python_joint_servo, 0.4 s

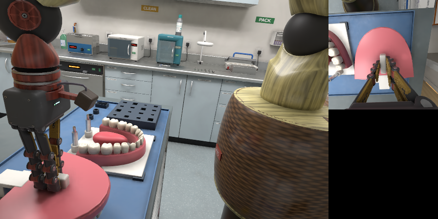R joints -23 27 33 80 0 39 30, 601 248 120, 0 0 -100, 11 99 0, 17. Torso joints 348. Base. Camera 415 565 404, -4 -92 -38, -100 0 10
arm.servo_j([-0.410, 0.476, 0.576, 1.394, -0.002, 0.689, 0.526])
arm.gripper.move(0.017)
torso.move(0.348)
base.move(0.000, 0.000, 0.000)

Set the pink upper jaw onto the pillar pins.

arm.servo_j([-0.339, 0.331, 0.557, 1.488, -0.001, 0.763, 0.455])
arm.gripper.move(0.000)
